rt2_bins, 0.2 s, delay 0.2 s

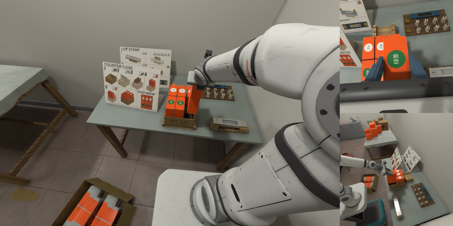R 525 63 339, 67 -1 -75, -5 -100 -4, 50. Base. Camera -1 156 750, 62 5 -78, 8 -100 0

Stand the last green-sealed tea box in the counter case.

0 130 129 119 128 128 128 160 128 128 128
